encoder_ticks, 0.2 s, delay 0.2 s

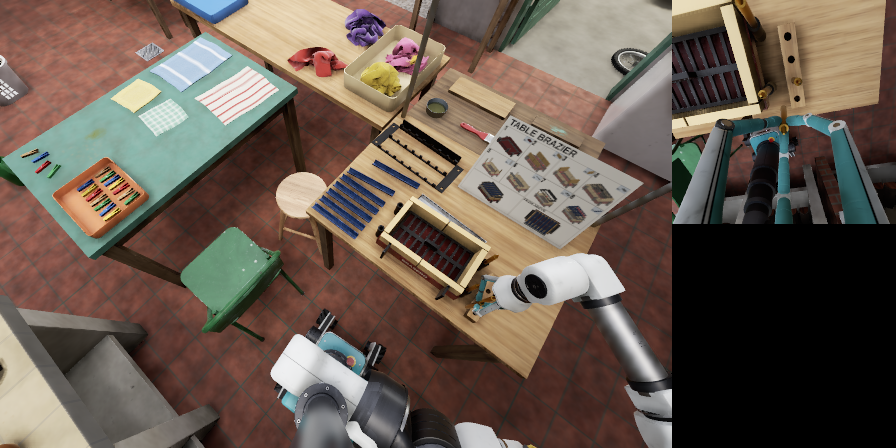R joints 118 67 -104 117 -79 93 7, 423 -260 147, 0 0 -100, -74 -67 0, 8, tips 0 -10 198, 8 5 199, -10 6 199. Torso joints 288. Base. Camera 103 22 970, 34 22 -91, 53 -85 -1
3392,2814,865,3381,1147,3101,2127,8,0,-10,198,8,5,199,-10,6,199,288,0,0,2048

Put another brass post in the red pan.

3429,2774,903,3355,1197,3153,2131,6,0,4,193,-11,-6,190,9,-6,190,288,0,0,2048
